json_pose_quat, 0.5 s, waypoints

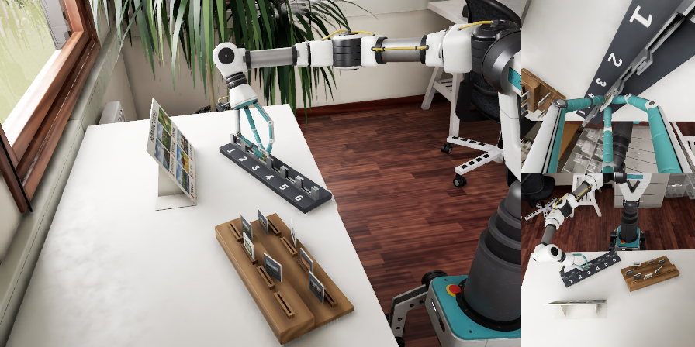R 648 -265 59, -31 47 -82, -79 -61 -5, 13, tips 0 -14 200, 10 6 199, -11 6 199. Camera 647 819 744, 1 -82 -57, -100 2 -5
{"arm": {"position": [0.648, -0.265, 0.059], "rotation": [0.153, -0.859, 0.417, 0.254], "gripper": 0.013, "thumb": [0.000, -0.014, 0.200], "index": [0.010, 0.006, 0.199], "middle": [-0.011, 0.006, 0.199]}}

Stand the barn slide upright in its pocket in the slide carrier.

{"arm": {"position": [0.649, -0.264, 0.073], "gripper": 0.025, "thumb": [0.000, -0.019, 0.199], "index": [0.016, 0.009, 0.200], "middle": [-0.016, 0.009, 0.199]}}
